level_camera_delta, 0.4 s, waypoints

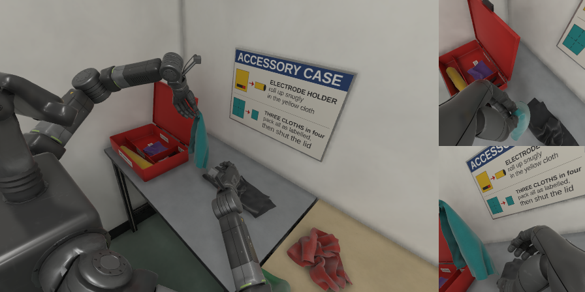R 19 528 626, -51 44 74, 73 -23 64, 46, tips 15 16 124, 21 78 125, 4 77 125, -13 78 122, -28 80 109. L -72 368 796, 56 83 -7, 44 -37 -82, 0, tips 15 -46 121, 21 -56 125, 4 -53 123, -12 -50 121, -28 -52 109. Base. Camera 1559, 3 55 83, 100 -5 0

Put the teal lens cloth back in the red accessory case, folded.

R474498508497519500499t500499500i500500500m500500500r500500500l500500500 L510500490503492496500t503489495i500510496m500500500r500500500l500500500 B500500500
